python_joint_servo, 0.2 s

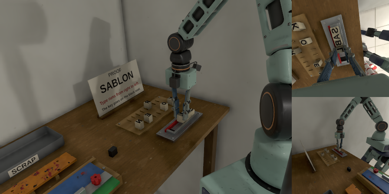R joints 33 35 34 113 -30 41 -95, 478 -42 902, 0 0 -100, -91 -41 0, 27. Torso joints 375. Base. Camera -201 408 1400, 81 -37 -46, -45 -89 -7
arm.servo_j([0.577, 0.618, 0.599, 1.967, -0.522, 0.712, -1.658])
arm.gripper.move(0.027)
torso.move(0.375)
base.move(0.000, 0.000, 0.000)

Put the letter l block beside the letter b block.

arm.servo_j([0.570, 0.632, 0.587, 1.967, -0.535, 0.697, -1.651])
arm.gripper.move(0.000)
